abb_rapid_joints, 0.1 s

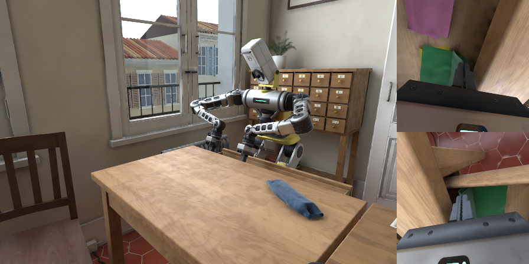R joints 72 49 -103 126 39 -74 -2, 392 -164 691, 41 0 -91, -91 0 -41, 2. L joints 78 30 -108 120 43 -78 11, 392 79 695, 41 0 -91, 91 0 41, 2. Torso joints 275. Base. Camera 1414 860 1210, -65 -72 -24, -74 67 -1
T_ROB_R: MoveAbsJ [71.9,49.2,-103.2,125.9,39.1,-73.8,-2.2], vmax, fine, tool0;
T_ROB_R: g_MoveTo 2.0;
T_ROB_L: MoveAbsJ [78.2,30.2,-108.5,120.1,43.4,-77.9,10.7], vmax, fine, tool0;
T_ROB_L: g_MoveTo 2.0;
Set_torso [275.1];
Set_base [0.0,0.0,0.0];

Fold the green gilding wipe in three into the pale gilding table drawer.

T_ROB_R: MoveAbsJ [71.1,49.4,-103.5,126.6,38.9,-73.9,-1.7], vmax, fine, tool0;
T_ROB_R: g_MoveTo 0.0;
T_ROB_L: MoveAbsJ [77.3,30.0,-108.8,120.2,43.3,-78.0,11.1], vmax, fine, tool0;
T_ROB_L: g_MoveTo 0.0;
